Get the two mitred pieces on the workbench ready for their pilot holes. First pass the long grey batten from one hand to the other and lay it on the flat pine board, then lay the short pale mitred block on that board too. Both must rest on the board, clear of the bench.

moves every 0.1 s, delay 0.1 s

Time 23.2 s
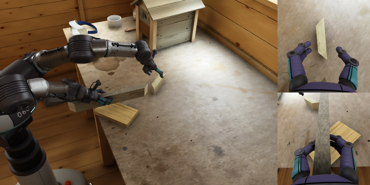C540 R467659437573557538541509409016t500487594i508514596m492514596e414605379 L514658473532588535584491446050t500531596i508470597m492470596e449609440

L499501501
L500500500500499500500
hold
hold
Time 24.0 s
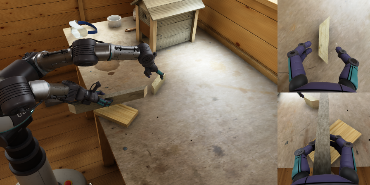C540 R467663437573557537541506409016t500487594i508514596m492514596e416609379 L515664476529589536587491452044t500528596i508472597m492473596e452614443

R499510499498500499500e505510498 L506522509t500499500i500503500m500503500
R499509499498500500500t500523488i500478489m500478489e504509498 L504515507t500500501i500503500m500503500
R499506499499500500500t500508497i500492497m500492497e503507498 L502508504t500494500i500508500m500508500
Rt500499500i500501500m500500501e502505497 Lt500490500i500510500m500510500
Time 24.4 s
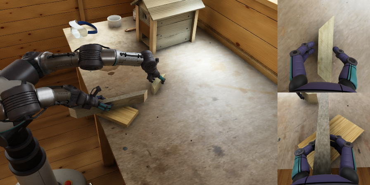C540 R467668436574558535541503409016t500487594i508514596m492514596e418613378 L518673479529589536587491452033t500523596i508479597m492479596e454620447

Rm500501500 Lt500491500m500507500
R500501500m500501500 Lt500487496i500509497m500509497
Rt500500499i500501500 Lt500476487i500519492m500519492
R500500500t500498500i500503500m500503500 Lt500467476i500527485m500527485
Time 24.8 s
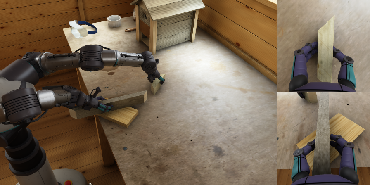C540 R467668436574558535541503409020t500485595i508516596m492516596e418613377 L518673480529589535587491452021t500517596i508484597m492484596e454620447

Rt500493501i500507500m500507500
Rt500488501i500509500m500509500 Li500529484m500529484
Rt500491501
Rm500505500
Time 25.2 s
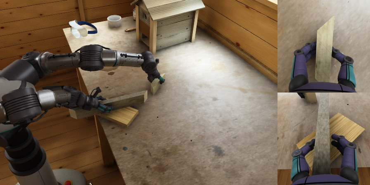C540 R467668436574558535541503409035t500477595i508523596m492523597e418613377 L518673480529589536587491452019t500515595i508484596m492484596e454620447

R499498500 L500498499
R496493499e500498494 L499493498
R492485496e499494488 L498486497
R487474492t500499500e495484484 L497476495
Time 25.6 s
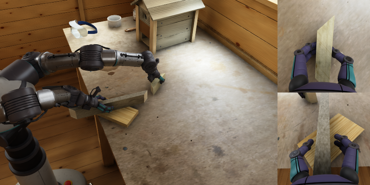C540 R466667436574558535541503409041t500474596i508526596m492526597e418613376 L518672479529589535587491452019t500515595i508484596m492484596e454620446

R484466487500501500500 L496470494
R485467473499503502500 L496472494
R488474460498505503500 L497478496
R491484452498506503500e480477467 L498488498
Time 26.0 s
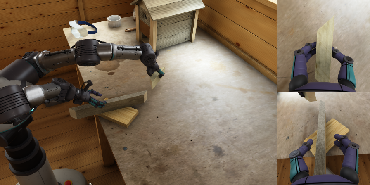C540 R460654429574559533539503408042t500473596i508526596m492526597e414603367 L516661477529589535587491451019t500515595i508484596m492484596e452613444

R494492451498505503500e480484467 L499496499
R496498461499504503500
R497501473
R498501486
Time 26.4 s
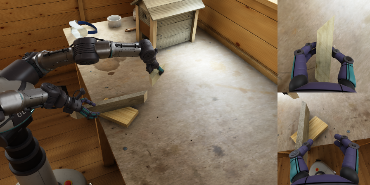C540 R458650408573563526531502405042t500473596i508526596m492526597e406596352 L516658476529589535587491451019t500515595i508484596m492484596e451611444

R499500496500501500500
hold
hold
L497498497500504500500
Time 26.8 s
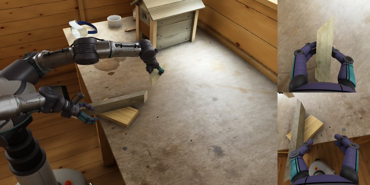C540 R458650406574563525531502405042t500473596i508526596m492526597e406596351 L516658476529589535587491451019t500515595i508484596m492484596e451611444

L494497493500509500500
L491496488500513500500
L489495485500516501500
L488495485500518501500
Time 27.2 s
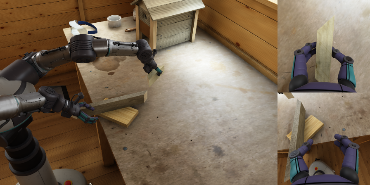C540 R458650406574563525531502405042t500473596i508526596m492526597e406596351 L514657473533589532581491442019t500515595i508484596m492484596e448607441

L487495484500518501500
L487495484500518500500
L487494484501519500500
L487494484501519501500
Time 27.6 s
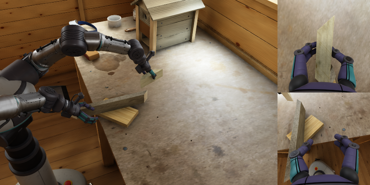C540 R458650406574563525531502405042t500473596i508526596m492526597e406596351 L508655465541589521559492420019t500515595i508484596m492484596e441595440

L486495484500518501500
L486495483500518500500
L485495482500518500500
L484495482501519501500
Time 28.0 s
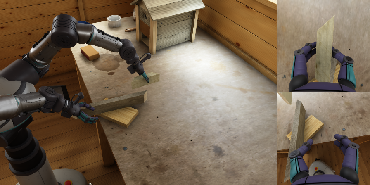C540 R458650406574563525531502405042t500473596i508526596m492526597e406596351 L503653457544589510535493407019t500515595i508484596m492484596e434588443

L483495482501519501500
L483495481500518500500
L483495481500518500500
L482496481500518500500
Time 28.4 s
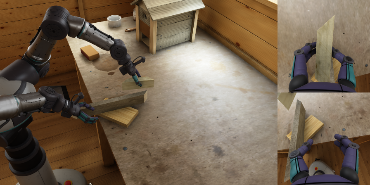C540 R458650406574563525531502405042t500473596i508526596m492526596e406596351 L496651449545589498508494401019t500515595i508484596m492484596e428583446

L482496480501518500500
L482496479501519501500t500470479i500529483m500529483
L481496477500519501500
L481496475500518500500
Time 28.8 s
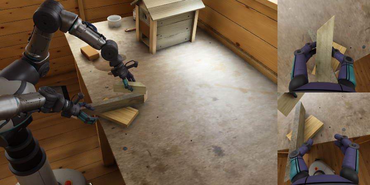C540 R458650406574563525531502405042t500473596i508526596m492526597e406596351 L489650440543590488483495402019t500515595i508484596m492484596e424580449

L482498472501518500500
L484505470501517500500
L486513471500514500500
L492519481500509500500
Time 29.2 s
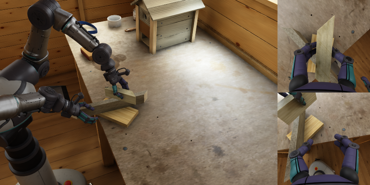C540 R458650406574563525531502405042t500473596i508526596m492526597e406596351 L481650426538590477455496411019t500515595i508484596m492484596e422579449

L497519492
L499512499
L500504500
hold
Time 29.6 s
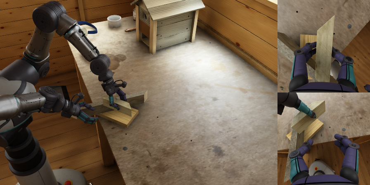C540 R458650406574563525531502405042t500473596i508526596m492526597e406596351 L480657423536590475450496413019t500515595i508484596m492484596e426581448

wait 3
L500499501
hold
hold
L500500500
hold
hold
L500510500
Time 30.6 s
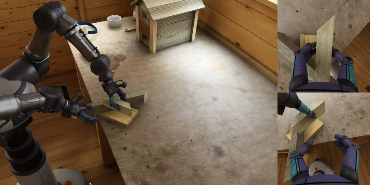C540 R458650406574563525531502405042t500473596i508526596m492526597e406596351 L480657423536590475451496413019t500515595i508484596m492484596e426581448

L500520500499499500500
L500523500499498501500
L500521501499498501500
L500516500
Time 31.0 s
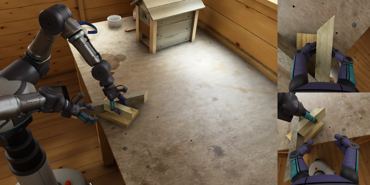C540 R458650406574563525531502405042t500473596i508526596m492526597e406596351 L480665423536590475452494412019t500515595i508484596m492484596e432585449

L500512500t500475487i500523489m500523489
L500507500t500491497i500509498m500509498
L500503500t500501500i500500501m500500501
Li500499500m500499500
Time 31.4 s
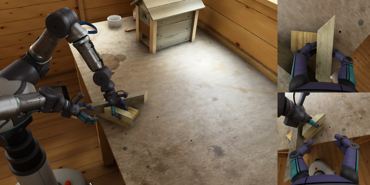C540 R458650406574563525531502405042t500473596i508526596m492526597e406596351 L480669423536590474453494412021t500516595i508484596m492484596e434587449

Li500499500
Lt500500499i500499499m500499499
Lt500502500i500497500m500497500
Lt500506500i500494500m500494500
Lt500506501
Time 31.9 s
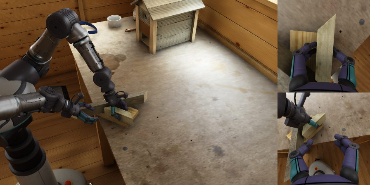C540 R458650406574563525531502405042t500473596i508526596m492526597e406596351 L480670423536590474453494412026t500518595i508481597m492481596e434587449

hold
L500499500
L500494500
L499487501
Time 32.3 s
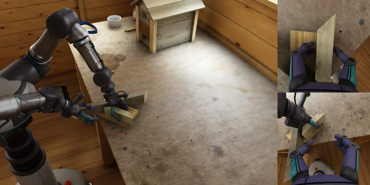C540 R458650406574563525531502405042t500473596i508526596m492526597e406596351 L480670423536590474453494412036t500524596i508477597m492477596e434587449

L497479501
L497476501
L498484501e491493507
Le500498512
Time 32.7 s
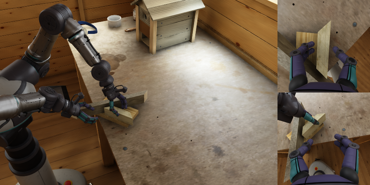C540 R458650406574563525531502405042t500473596i508526596m492526597e406596351 L479661423536590474453494412036t500524596i508477597m492477596e428582450

R500500500 L500499500e504501512
Le504502510
Le504502510
Le504503511
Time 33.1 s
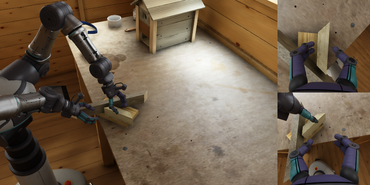C540 R458650405574563525531502405042t500473596i508526596m492526597e406596351 L479660423536590474453494412036t500524596i508477597m492477596e429583454

Le504503512
Le505504513
Le506505515
Le507507517
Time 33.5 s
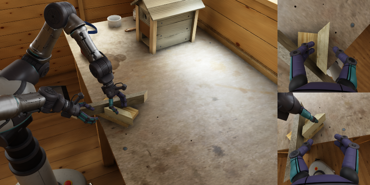C540 R458650405574563525531502405042t500473596i508526596m492526597e406596351 L479660423536590474453494412036t500524596i508477597m492477596e431584459

Le508509519
Le509512521
Le510516524
Le512520526
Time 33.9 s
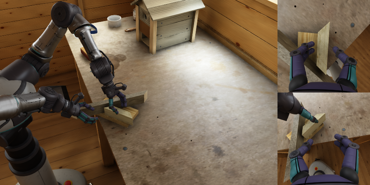C540 R458651405574563525531502405042t500473596i508526596m492526597e406596351 L479660423536590474453494412036t500524596i508477597m492477596e435590470

L500499499e513524526
Le513528524
Le512530522
L499498501t500502500i500499500m500499500e509528519
